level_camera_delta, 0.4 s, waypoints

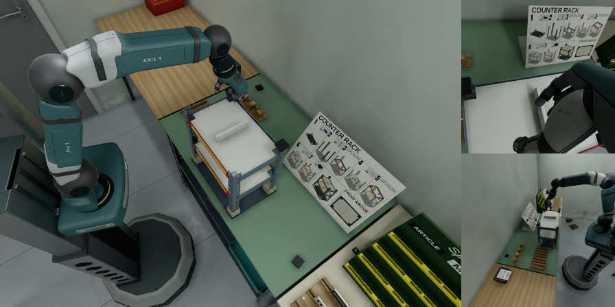R -12 623 633, -39 88 28, 88 45 -18, 33, tips 15 13 124, 15 80 125, 6 44 74. Base. Camera 1908, 0 84 54, 100 0 0

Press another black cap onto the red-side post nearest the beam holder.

R500500501500500500499t499500500i500500500m500500500 B435504423
